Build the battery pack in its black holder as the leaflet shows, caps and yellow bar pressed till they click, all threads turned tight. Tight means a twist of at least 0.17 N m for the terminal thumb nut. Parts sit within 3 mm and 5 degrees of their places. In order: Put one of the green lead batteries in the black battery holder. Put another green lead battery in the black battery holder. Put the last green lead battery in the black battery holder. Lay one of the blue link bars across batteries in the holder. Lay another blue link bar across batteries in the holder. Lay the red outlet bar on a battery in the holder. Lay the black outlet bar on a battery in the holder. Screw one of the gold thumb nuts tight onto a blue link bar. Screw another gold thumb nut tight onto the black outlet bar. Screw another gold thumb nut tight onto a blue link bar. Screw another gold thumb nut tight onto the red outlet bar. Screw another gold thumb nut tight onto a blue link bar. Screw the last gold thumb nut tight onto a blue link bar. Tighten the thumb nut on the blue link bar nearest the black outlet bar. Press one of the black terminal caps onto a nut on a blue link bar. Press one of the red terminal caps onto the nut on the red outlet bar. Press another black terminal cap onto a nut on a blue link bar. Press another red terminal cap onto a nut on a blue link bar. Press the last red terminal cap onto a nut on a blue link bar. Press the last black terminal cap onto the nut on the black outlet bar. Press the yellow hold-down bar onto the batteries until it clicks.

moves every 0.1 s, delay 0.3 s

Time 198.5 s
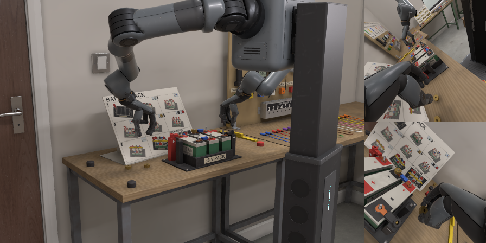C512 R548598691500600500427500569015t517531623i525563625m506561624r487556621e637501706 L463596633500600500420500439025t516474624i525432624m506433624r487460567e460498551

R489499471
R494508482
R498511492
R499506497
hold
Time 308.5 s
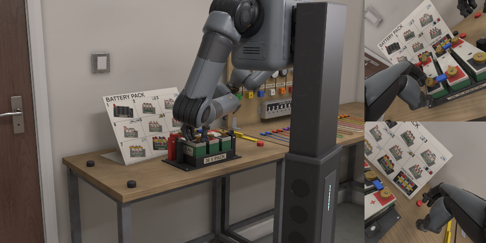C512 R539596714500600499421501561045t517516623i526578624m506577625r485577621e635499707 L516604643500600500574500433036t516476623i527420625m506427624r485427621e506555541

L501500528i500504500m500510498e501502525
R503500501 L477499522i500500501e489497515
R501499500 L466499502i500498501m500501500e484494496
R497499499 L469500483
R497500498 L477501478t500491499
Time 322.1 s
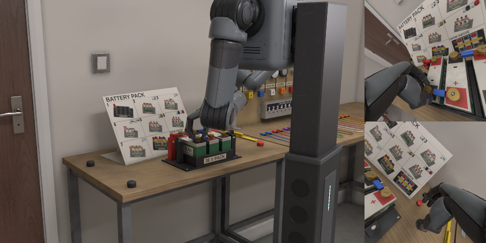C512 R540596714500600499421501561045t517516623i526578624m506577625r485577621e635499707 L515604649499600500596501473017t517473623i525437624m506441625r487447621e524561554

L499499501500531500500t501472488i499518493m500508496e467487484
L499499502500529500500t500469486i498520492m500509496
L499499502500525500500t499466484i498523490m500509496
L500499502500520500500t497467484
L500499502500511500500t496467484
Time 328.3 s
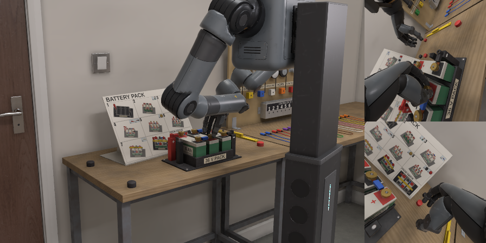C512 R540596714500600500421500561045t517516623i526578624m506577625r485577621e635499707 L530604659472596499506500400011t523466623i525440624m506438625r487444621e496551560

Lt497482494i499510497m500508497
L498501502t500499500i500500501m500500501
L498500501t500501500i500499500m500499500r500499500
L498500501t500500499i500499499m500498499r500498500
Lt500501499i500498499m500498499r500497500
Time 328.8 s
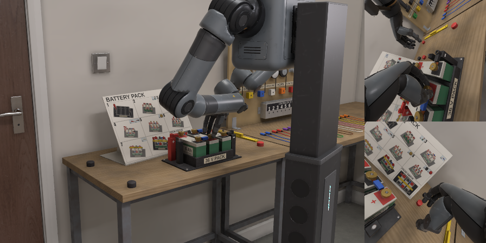C512 R540596714500600500421500561045t517516623i526578624m506577625r485577621e635499707 L530604659473596499503500400012t523467623i525439624m506437625r487444621e496551560

Lt499501500i500497500m500497500r500496500
Lt497508501i501491501m500492500r499488500
Lt494515501i501486501m500488500r498483500
L500499500t494515500i501489500m500490499
L500497500t496507500r499491500
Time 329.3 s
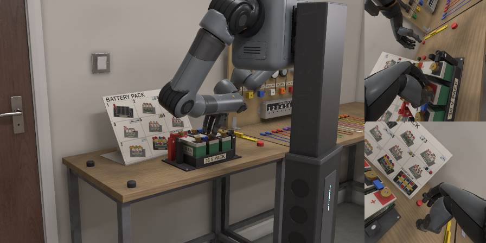C512 R540596714500600499421501561045t517516623i526578624m506577625r485577621e635499707 L529604659473596499502500400019t524471623i525436624m506434625r486441621e495551560

L500487499i500498500
L497476496500501500500e490494499
L483474484500503499500t500499500e479486483
L468481471500504497500e472478464
L458493462500506496500
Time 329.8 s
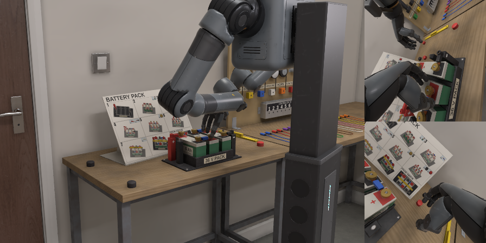C512 R540596714500600499421501561045t517516623i526578624m506577625r485577621e635499707 L529602659473596500502500400046t517485624i526423624m506422625r485423621e495551560

L454503458499507496500
L453508457499507496500
L453511457499508495500
L454512458499508494500e485447461
L453511458499509495500e486444471
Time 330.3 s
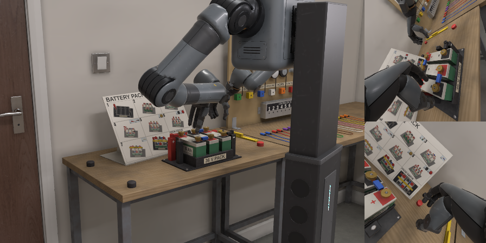C512 R540596714500600499421501561045t517516623i526578624m506577625r485577621e635499707 L512594644478597502493500400045t517484624i526423625m506422625r485423621e481537539

L453512458498509495500
L454511459498508494500
L463509467498506495500
L472506476499505497500
L477506480499504498500
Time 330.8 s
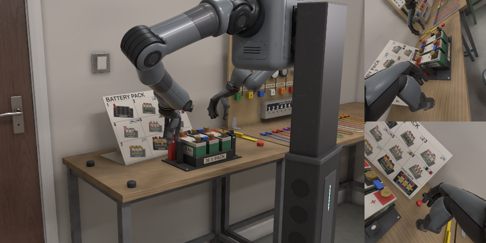C512 R540596714500600499421501561045t517516623i526578624m506577625r485577621e635499707 L487600620488599503477500403045t517484624i526423625m506422625r485423621e474509519

L479506481498504498500
L479508480498504498500
L476510480498503498500
L475511479498503498500e487480534
L476513479498504498500e492494523
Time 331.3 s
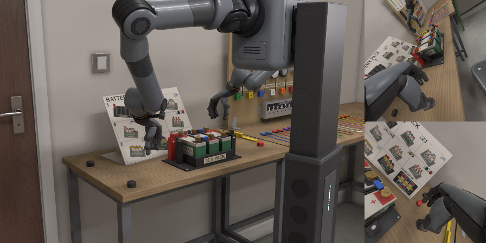C512 R540596714500600500421500561045t517516623i526578624m506577625r485577621e635499707 L471604605494600503468501405045t517484624i526423625m506422625r485423621e468490523

L479521479498504498500e494510517
L482528482499503498500e495522513
L490529490500502498500e499527506
L497524497e500525503
L500512500e501511500
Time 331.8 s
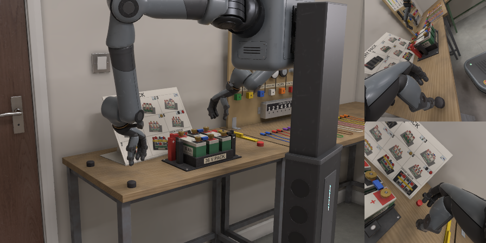C512 R540596714500600499421501561045t517516623i526578624m506577625r485577621e635499707 L458611594498600501462500408045t517484624i526423625m506422625r485423621e462483538

Le500504500
hold
hold
L499507503e501510499
L498514506e502517500
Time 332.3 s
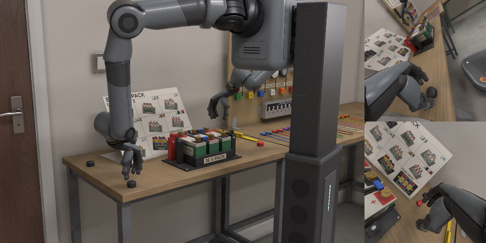C512 R540596714500600499421501561045t517516623i526578624m506577625r485577621e635499707 L455621591500600501460501408045t517484624i526423625m506422625r485423621e461492540

L499518505e502519503
L499519503e503520502
L500516501e503517501
L501511500e502511501
L500505500e501505501
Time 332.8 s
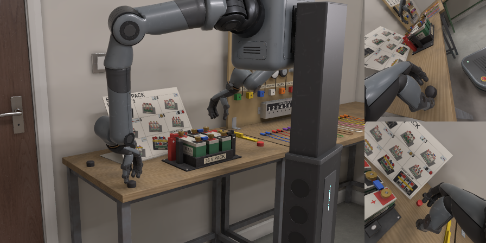C512 R540596714500600499421501561045t517516623i526578624m506577625r485577621e635499707 L455626593500600500460500408045t517484624i526423625m506422625r485423621e462498541

Le501503500
hold
hold
L500502497t499497500i500503500m500503500r500503500
L500500496t500495500i500505500m500505500r500505500
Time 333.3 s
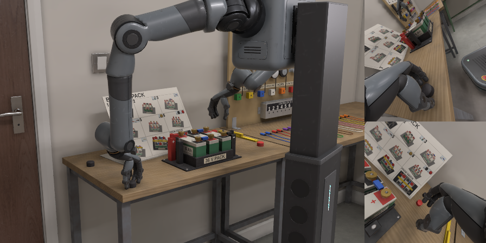C512 R540596714500600500421500561045t517516623i526578624m506577625r485577621e635499707 L455630593500600500460500408045t517484623i526423625m506422625r485423621e463503541

Lt500495500m500505500r500505500
Lt500496500i500505500m500505500r500505500
Lt500496500i500505500m500505500r500505500
Lt500496500i500505500m500505500r500505500
L500500500t500495500i500505500m500505500r500505500
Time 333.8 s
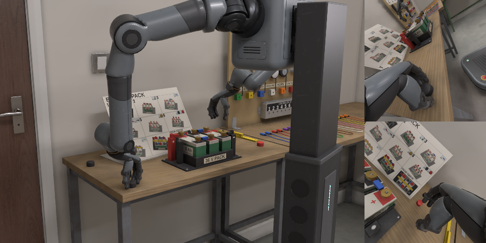C512 R540596714500600499421501561045t517516623i526578624m506577625r485577621e635499707 L455630592500600500460500408037t517481624i526427625m506427625r485427621e463503541

Lt500495500i500505500m500505500r500505500
Lt500495500i500505500m500505500r500506500
L500500500t500498500i500501500m500501500r500505500
Lt501494499i500502499m500501499
L500500500t501490498i500504499m500501499
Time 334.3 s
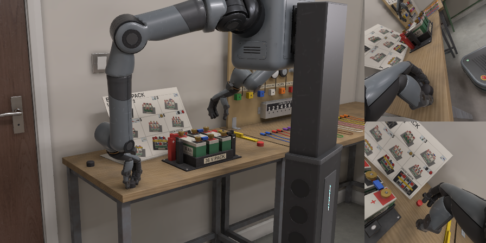C512 R540596714500600499421501561045t517516623i526578624m506577625r485577621e635499707 L455630592500600500460500408027t516477624i525434625m506434625r486435621e463503541

Lt501488497i500506498m500503498
L500498500
L501487501t501489498i499508498m500505499r500502500
L504476503499499500500
L515472513499495500500
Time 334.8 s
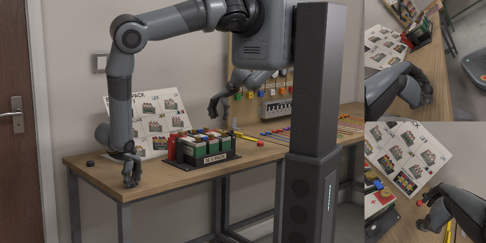C512 R540596714500600499421501561045t517516623i526578624m506577625r485577621e635499707 L455630592500600500460500408025t516475623i525434625m506434624r486439621e463503541

L528473525500491500500
L536476532501488500500
L539478535500487499500
L537479534500486499500
L535480533501485500500e523537473
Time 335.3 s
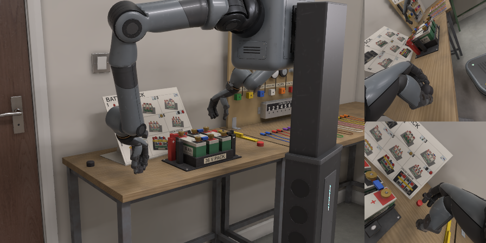C512 R540596714500600499421501561045t517516623i526578624m506577625r485577621e635499707 L463618600500600500469500405025t516476624i525435625m506434625r486441621e463495534

L536480533501483501500e522539482
L538479536501482501500
L540478539501481500500
L541478540501482500500
L542479539500483500500
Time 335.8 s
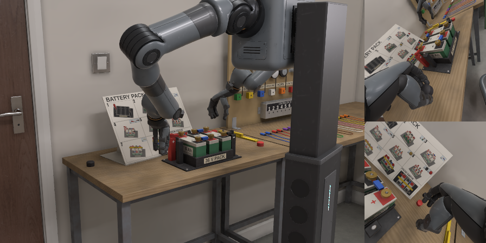C512 R540596714500600499421501561045t517516623i526578624m506577625r485577621e635499707 L484606619500600499497499400025t516476624i525435625m506434625r486441621e474510520

L541481537500485500500e515543535
L537485534501488501500e515537538
L532493529500490501500e517531536
L525503522500493500500e516523529
L514513513500496500500
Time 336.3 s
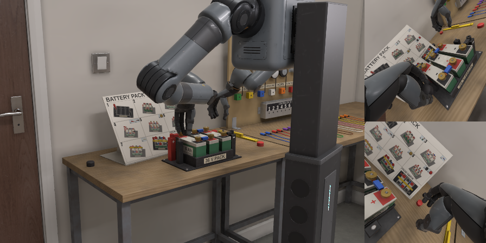C512 R540596714500600499421501561045t517516623i526578624m506577625r485577621e635499707 L506595641500600500529500404025t516476624i525435625m506434625r486441621e483535531

L506515505
hold
hold
hold
hold
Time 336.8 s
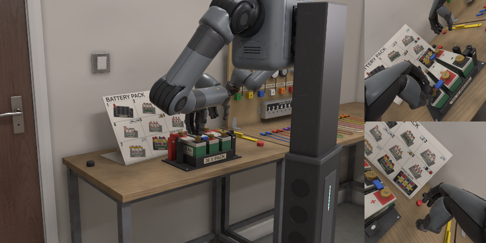C512 R540596714500600499421501561045t517516623i526578624m506577625r485577621e635499707 L515599649500600499538500407025t516476624i525435625m506434625r486441621e490546544

L500501501t503482495i499510497m500507497
L500502501t504476493i499513496m500508497
L500503501t504476493
L500504500t503476493i499514496m500509497
L501505500
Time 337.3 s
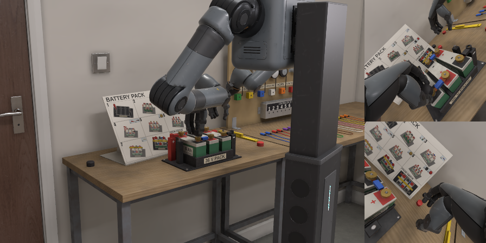C512 R540596714500600499421501561045t517516623i526578624m506577625r485577621e635499707 L515599649500600500538500407024t516475624i525435625m506435625r486441621e490546543

L501505500
L500505500
L500505500
L500504500
L500504500
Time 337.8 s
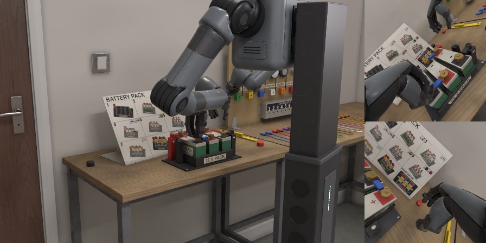C512 R540596714500600499421501561045t517516623i526578624m506577625r485577621e635499707 L515601649500600500538500407023t516474624i525435625m506434625r486441621e491546544

L500504500
hold
hold
hold
L500501499
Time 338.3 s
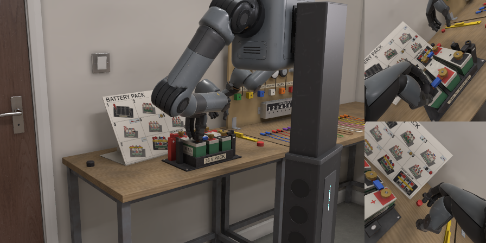C512 R540596714500600499421501561045t517516623i526578624m506577625r485577621e635499707 L515604650500600500538500407023t516475624i525435625m506434625r486441621e491547544

L500503499
L500504500
L500506500
L500507500
L500508500
L500508500
L499500501500500500500
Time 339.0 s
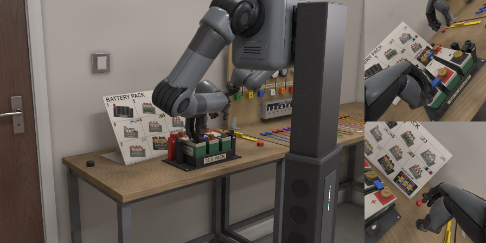C512 R540596714500600500421500561045t517516623i526578624m506577625r485577621e635499707 L515604650500600500538500407023t516475624i525435625m506435625r486441621e492547544

L499500500
hold
hold
hold
hold
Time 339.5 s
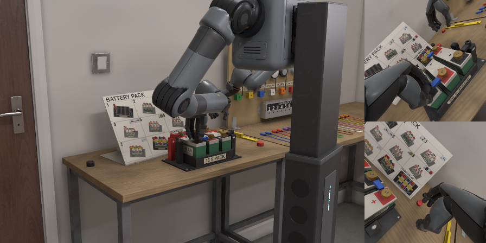C512 R540596714500600499421501561045t517516623i526578624m506577625r485577621e635499707 L515604650500600500538501407023t516475624i525435625m506435625r486441621e492547543

R500503512 L500501500t503480495i499511497m500507498
R500507526 L500500500t501492499i500504499m500503499
R500511539 L500500500t500501500i500499500m500499500
R500513548 Lt500501500r500498500
R501515554 Lt500502500i500498500m500498500r500497500
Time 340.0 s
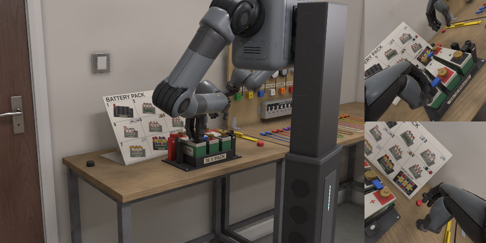C512 R540596716500600500421500561045t517516623i526578624m506577625r485577621e635499708 L515604649499600501538501407023t516475624i525435625m506435625r486441621e492547543

R501515557 L500498500t500502500i500498500m500498500r500497500
R501515557 L500489500t500504500i501494500m500494500r499494500
R501516557 L496480499t501508499i501490499m500490499r499484500
R501516555 L481480496t501506500i501492500
R501515553 L466485493m500495500
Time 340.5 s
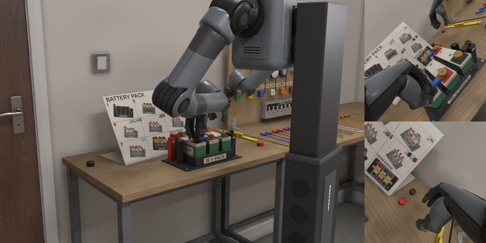C512 R540604743501600499421501561045t517516623i526578624m506577625r485577621e630503710 L516604649500600500538500407029t516478624i525432625m506432625r486439621e492547543

R500515546 L454490491m500499500e479477485
R499514537 L448495490e479474484
R499515525 L450497490t500499500e482475485
R499516514 L454499491e486478488
R501511505 L461500492
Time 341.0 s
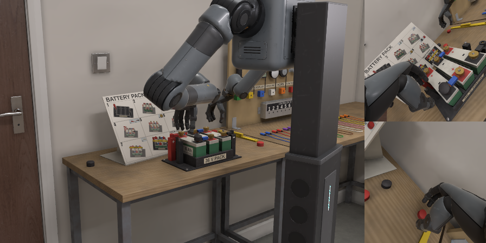C512 R540613772500600499421501561045t517516623i526578624m506577625r485577621e611507714 L502595647499600500538500407046t517485624i526423625m506422625r485423621e485540538

L466501493
R502501500 L473503495
L480505496
R500500500500500501500 L490504498
hold
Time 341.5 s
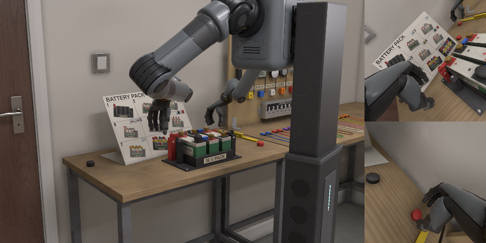C512 R540619780501600499421501561045t517516623i526578624m506577625r485577621e599511714 L478595642500600500538500407045t517484624i526423625m506422624r485423621e477529532

R500500500
L501500500
hold
hold
R500507500
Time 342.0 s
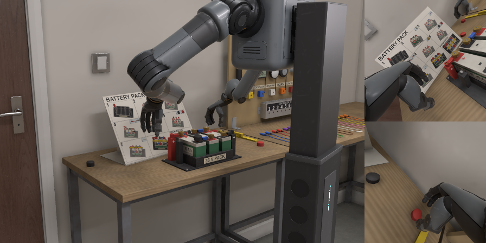C512 R540619780500600499421500561045t517516623i526578624m506577625r485577621e600511714 L473596641500600500538501407045t517484624i526423625m506422624r485423621e477527531

R500515499
R500519499
R500519500501500499500e489524489
R499516500e490522489
R500512500e490516490
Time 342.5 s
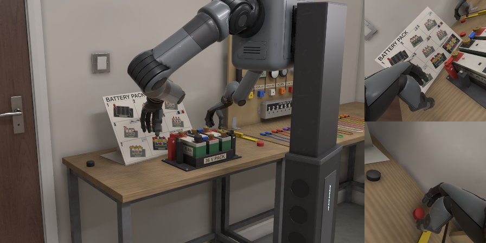C512 R540624779500600499421500561045t517516623i526578624m506577625r485577621e597514712 L473596641499600500538501407045t517484624i526423625m506422624r485423621e477527531

hold
R500501500
Rm500501500
hold
Rt500503500i500498500m500498500r500498500 L500500500
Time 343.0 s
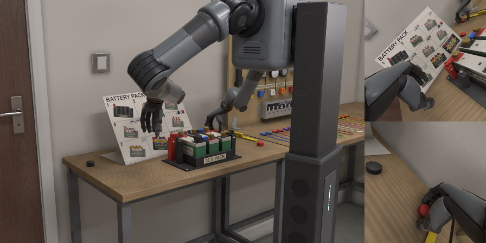C512 R540630780501600500421500561044t517516623i526577624m506577624r485577621e592523708 L473596641499600500538501407045t517484624i526423625m506422624r485423621e477527531

Rt500505500i500496500m500495500r500495500
R500500500
Rt500504500i500496500m500495500r500495500
Rt500504500i500496500m500495500r500496500
Rr500496500
Rt500504500i500497500m500495500r500496500
Rt500504500i500497500m500495500r500496500
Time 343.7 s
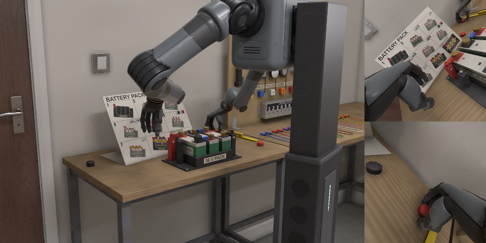C512 R540630779501600500421501561036t517520623i526574624m506572624r485572621e592523708 L473596641500600500538501407045t517484624i526423625m506422624r485423621e477527531

R500500500500500501500t500505500i500497500r500496500
Rt500501500i500497501m500501500r500496500
Rt500499500i500497501m500501500r500496500
Ri500499500r500496500
Rt500506499m500498499r500498500
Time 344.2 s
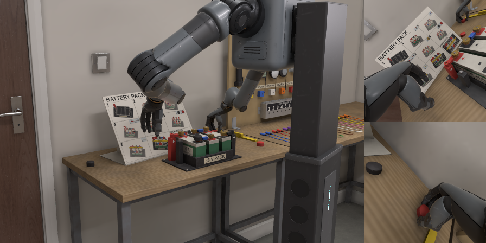C512 R540629779500600500421500561027t517523624i526569624m506566625r486566621e593523708 L473596641500600500538501407045t517484624i526423625m506422624r485423621e477527531

Rt501511498i500497499m500496499
R500499500t501511498i500496499
R500489500i500495499m500496499
R500478498i500494499m500495499
R499470486t501510498
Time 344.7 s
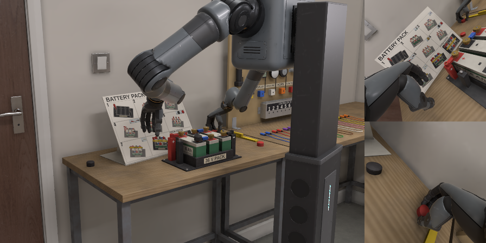C512 R540630779500600500421500561026t517525624i525568625m506566624r486561621e593523708 L473596641499600500538501407045t517484624i526423625m506422624r485423621e477527531

R495467471
R492469459
R490476449e539489496
R489482445e529491495
R489487443e523495494
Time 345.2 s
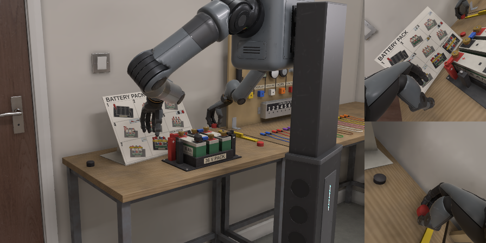C512 R539618773500600500421500561025t517525623i525567625m506566625r486561621e609512713 L473596641500600500538500407045t517484624i526423625m506422624r485423621e477527531

R489489442499500499500e516498495
R489489441
R487488442
R483488444
R478487445
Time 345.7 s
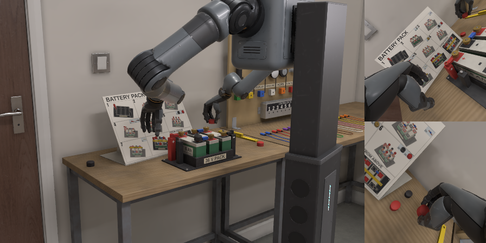C512 R533607744500600501421499561025t517525623i525567625m506566625r486561621e626509710 L473596641500600500538501407045t517484624i526423625m506422624r485423621e477527531

R476488447e488513500
R473488450e482515501
R470487451499500500500
R468487451
R467487451
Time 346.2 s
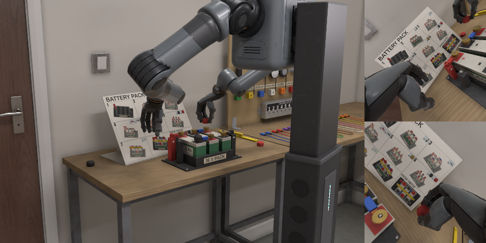C512 R524599713500600501421500561025t517525623i525567625m506566625r486561621e625513708 L473596641499600500538501407045t517484624i526423625m506422624r485423621e477527531

R469488453e465523494
R470491456e463520493
R473496462
R478502468
R486511479
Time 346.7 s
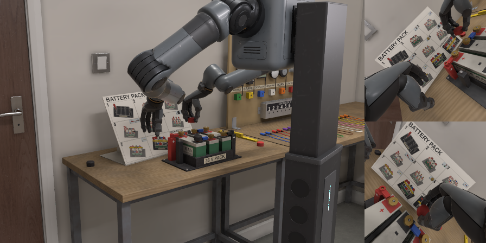C512 R507592686500600500421500561025t517525623i525567625m506566625r486561621e609526706 L473596641499600500538501407045t517484624i526423625m506422624r485423621e477527531

R494517489
R499513496
hold
hold
hold
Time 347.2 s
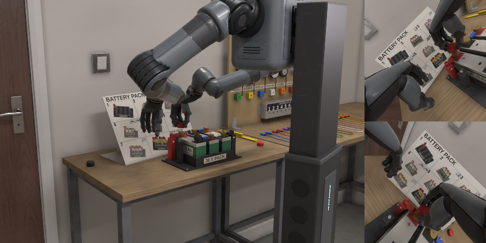C512 R497595671500600500421500561025t517525623i525567625m506566625r486561621e596535700 L473596641500600500538501407045t517484624i526423625m506422624r485423621e477527531

R500500500t501512497i500493498m500494497
R501501501t502519495i499489497m500492497
R502502501t502523493i499488496m500491496
R502504501t502524493i499487496r500499500
R501505500m500491497
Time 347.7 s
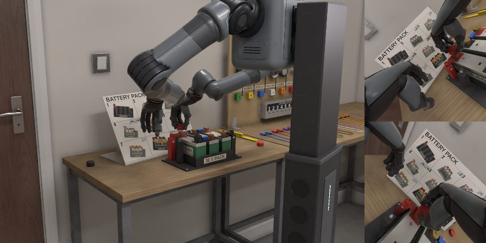C512 R497596671500600500421500561024t517525623i525567625m506565625r486561621e596535700 L473596641500600500538501407045t517484624i526423625m506422624r485423621e477527531

R500505500
R500505500
R500505499
R501505499
R501505500e499498501
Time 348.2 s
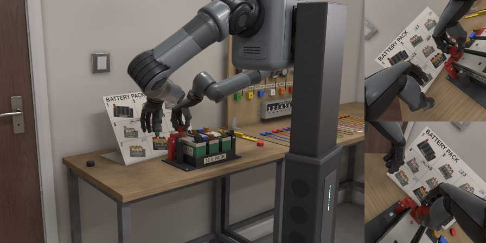C512 R497599672500600500421500561023t516526623i525566624m506566625r486561621e597536699 L473596641499600500538501407045t517484624i526423625m506422624r485423621e477527531

R500505500
hold
hold
hold
hold
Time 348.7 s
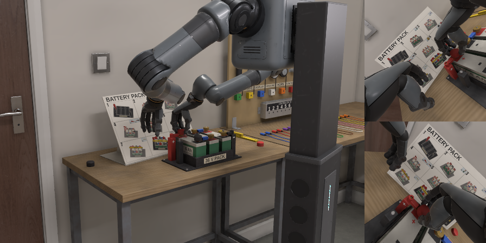C512 R497601671500600500421500561023t516526623i525566624m506566625r486560621e596536699 L473596641499600500538501407045t517484624i526423625m506422624r485423621e477527531

R501502500t505523493m500490496
R501503500
R500504500
R500506500
R501507500
R501509500
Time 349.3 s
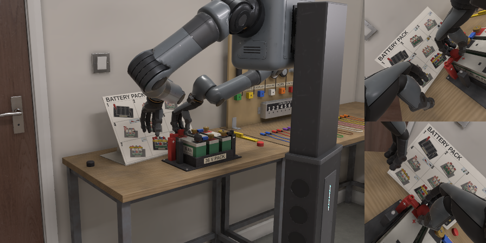C512 R497602671500600500421500561023t517526623i525566624m506565624r486560621e596536699 L473596641499600500538501407045t517484624i526423625m506422624r485423621e477527531

hold
R499500500500500500500
R500500500
hold
hold
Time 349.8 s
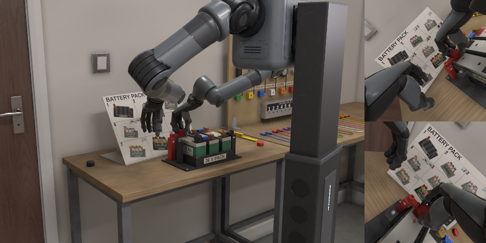C512 R497602671499600500421499561023t517526623i525566624m506565624r486560621e596537698 L473596641499600501538501407045t517484624i526423625m506422624r485423621e477527531

hold
hold
R500501500499500499500t502519495i499490498m500493498
Rt501507498i500496499m500497499
R500500500t500499500i500501500m500501500
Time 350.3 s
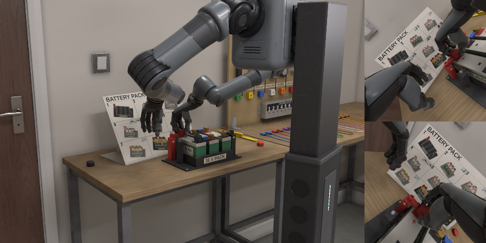C512 R497602671499600501421499561023t517526624i525566624m506565624r486560621e597537699 L473596641499600500538501407045t517484624i526423625m506422624r485423621e477527531

Rt500499500r500502500
Rt500499500i500502500m500502500r500503500
R501498500t500498500i500502500m500502500r500503500
R502489502t500495500i500505500m500506500r499506500
R504482508t500492500i501509500m500510500r499511500
R512484525500502500500t500494500r499512500
